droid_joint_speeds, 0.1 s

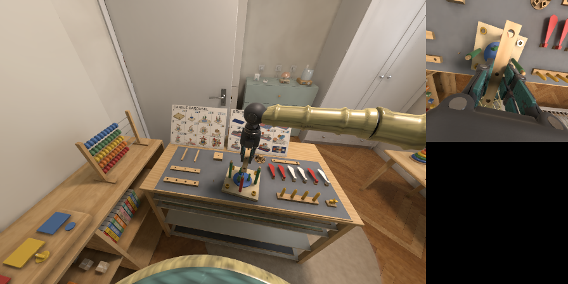R joints 106 30 78 109 102 82 -101, 664 8 218, 0 -1 -100, -3 -100 1, 23. Torso joints 589. Base. Camera 133 24 701, 76 22 -61, 28 -96 0

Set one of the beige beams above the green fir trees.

[-0.05, -0.02, -0.04, 0.01, -0.06, -0.06, 0.03, 0.89, 0.000, 0.000, 0.000, 0.00]
